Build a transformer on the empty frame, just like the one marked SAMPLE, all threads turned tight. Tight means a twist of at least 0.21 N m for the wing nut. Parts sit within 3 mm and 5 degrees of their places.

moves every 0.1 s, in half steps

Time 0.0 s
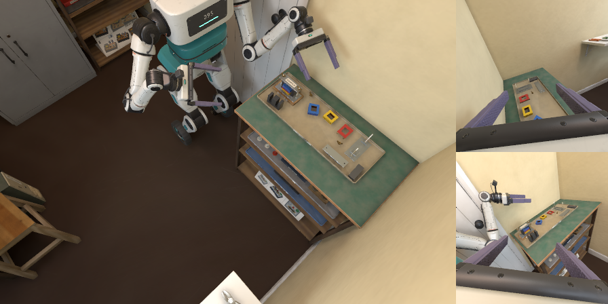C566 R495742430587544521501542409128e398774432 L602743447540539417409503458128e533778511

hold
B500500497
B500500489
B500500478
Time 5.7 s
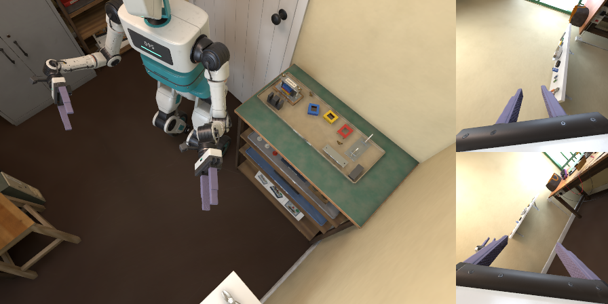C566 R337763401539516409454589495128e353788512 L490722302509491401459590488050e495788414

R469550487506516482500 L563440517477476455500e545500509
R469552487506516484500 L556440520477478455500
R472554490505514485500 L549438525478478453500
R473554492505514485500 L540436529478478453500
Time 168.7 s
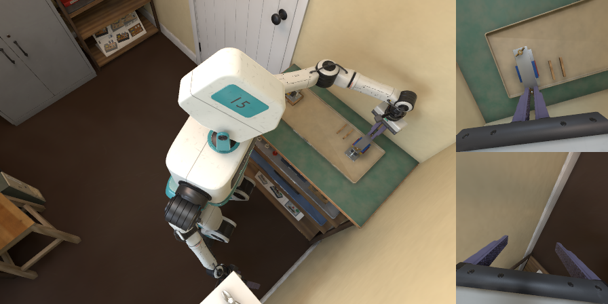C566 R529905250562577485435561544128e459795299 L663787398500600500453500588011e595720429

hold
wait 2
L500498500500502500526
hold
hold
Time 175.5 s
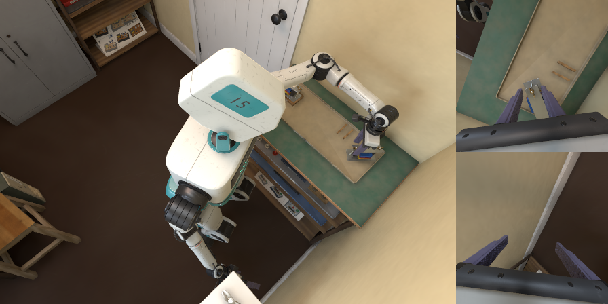C566 R529905250562577485435562544128e459795299 L642787382500600500523500597060e592720438

L500498500500500500521
L496492500
L490484502
L481476506
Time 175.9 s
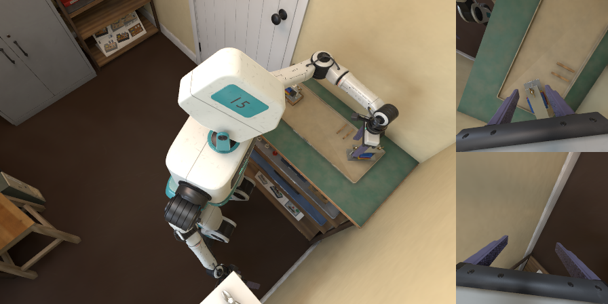C566 R529905250562577485435562544128e459795299 L640784382500600500522500597070e591719439

L472466505
L462452507
L454440508
L447434509
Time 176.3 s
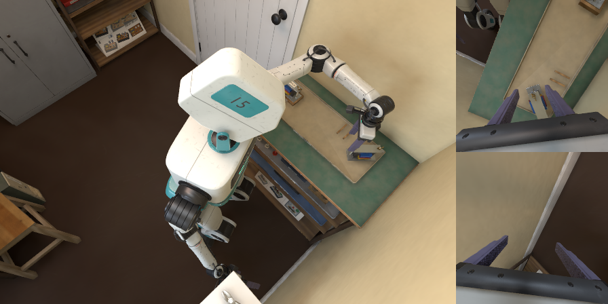C566 R529905250562577485435562544128e459795299 L631773384501600500522500597070e588716444

L447434509
L456446508
L468460507
L482478503
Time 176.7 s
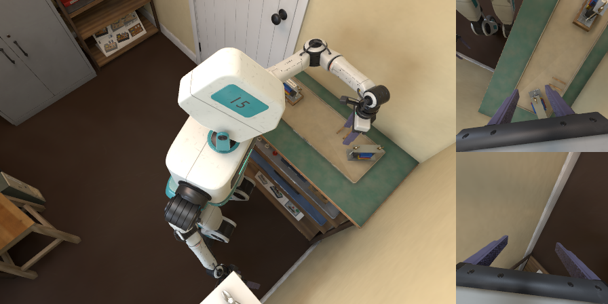C566 R529905250562577485435562544128e459795299 L623762386501600500522500597070e585713449

hold
hold
hold
hold
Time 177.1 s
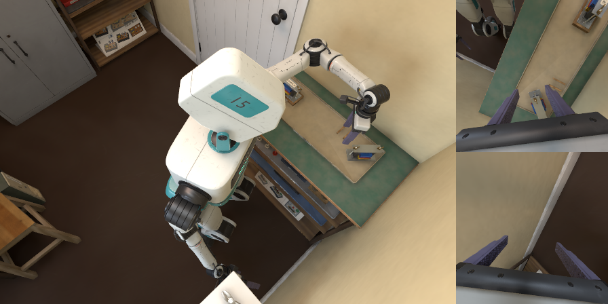C566 R529905250562577485435562544128e459795299 L622762386500600500522500597070e585713449

hold
hold
hold
hold
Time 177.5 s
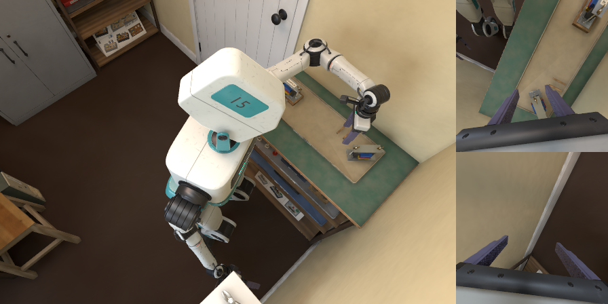C566 R529905250562577485435562544128e459795299 L622762386500600500522500597070e585713449

hold
hold
hold
hold
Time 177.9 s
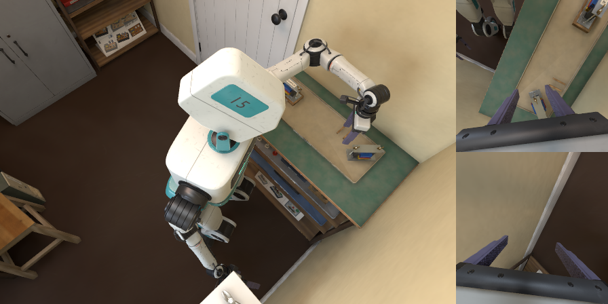C566 R529905250562577485435562544128e459795299 L622762386500600500522500597070e585713449

done
